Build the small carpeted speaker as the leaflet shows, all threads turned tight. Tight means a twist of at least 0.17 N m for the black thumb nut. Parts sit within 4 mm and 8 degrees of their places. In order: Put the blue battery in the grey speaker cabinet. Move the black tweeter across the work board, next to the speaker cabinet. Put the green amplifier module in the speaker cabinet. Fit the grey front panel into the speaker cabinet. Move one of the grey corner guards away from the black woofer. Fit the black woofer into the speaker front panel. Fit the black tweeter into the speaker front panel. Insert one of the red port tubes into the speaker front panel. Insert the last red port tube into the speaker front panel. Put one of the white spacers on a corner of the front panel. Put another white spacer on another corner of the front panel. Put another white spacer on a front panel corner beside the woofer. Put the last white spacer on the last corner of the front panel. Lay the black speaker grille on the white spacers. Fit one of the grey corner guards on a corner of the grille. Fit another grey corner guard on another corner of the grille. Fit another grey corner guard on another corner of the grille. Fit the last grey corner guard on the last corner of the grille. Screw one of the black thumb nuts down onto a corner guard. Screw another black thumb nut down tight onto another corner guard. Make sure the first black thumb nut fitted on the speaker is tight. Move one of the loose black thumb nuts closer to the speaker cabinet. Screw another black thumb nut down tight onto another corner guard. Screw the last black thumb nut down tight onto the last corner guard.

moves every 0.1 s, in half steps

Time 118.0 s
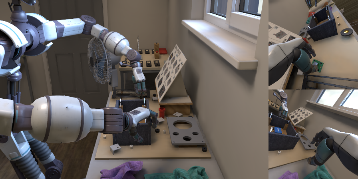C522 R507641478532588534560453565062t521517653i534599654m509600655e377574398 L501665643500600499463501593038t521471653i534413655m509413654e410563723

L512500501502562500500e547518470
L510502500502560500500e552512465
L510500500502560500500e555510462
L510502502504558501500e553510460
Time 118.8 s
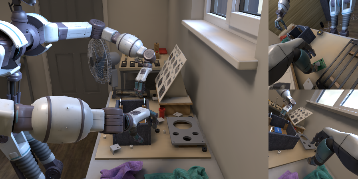C522 R507641478532588534560453565062t521517653i534599654m509600655e377574398 L505665644500600499538500593038t521471653i534413654m509413654e427569710

L502498500502506500500
L500500502
hold
hold
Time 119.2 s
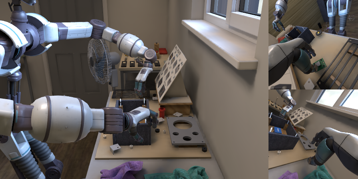C522 R507641478532588534560453565062t521517653i534599654m509600655e377574398 L505664644500600500540500592038t521471653i534413654m509413654e428569709

L500504500
L500520498
L501538496
L501550496500502500500
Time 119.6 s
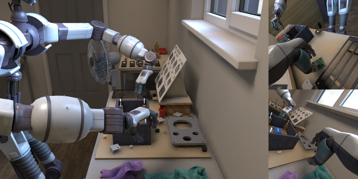C522 R507641478532588534560453565062t521517653i534599654m509600655e377574398 L505670643500600500540500592038t521471653i534413654m509413654e429571708

L500550498e512520486
L500544500e509514488
L500534500
L498520500
